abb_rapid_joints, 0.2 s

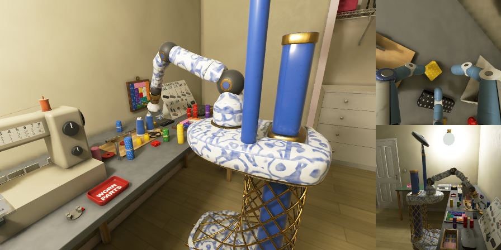R joints 0 61 -25 80 41 19 45, 693 -198 55, 42 -22 -88, -3 -97 23, 57, tips 0 -36 138, 31 18 138, -32 18 138. Torso joints 583. Base. Camera -179 728 437, 50 -80 -34, -86 -51 -4
MoveAbsJ [-0.3,60.7,-24.9,80.0,41.2,18.6,44.8], vmax, fine, tool0;
g_MoveTo 56.9;
Set_thumb [0.0,-36.3,138.0];
Set_index [31.3,18.4,137.6];
Set_middle [-31.8,18.4,138.0];
Set_torso [582.9];
Set_base [0.0,0.0,0.0];

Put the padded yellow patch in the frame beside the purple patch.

MoveAbsJ [0.4,64.3,-25.2,75.5,40.9,19.8,45.5], vmax, fine, tool0;
g_MoveTo 56.7;
Set_thumb [0.0,-36.5,138.1];
Set_index [31.2,18.4,137.7];
Set_middle [-31.7,18.4,138.1];
Set_base [-0.1,0.0,0.0];
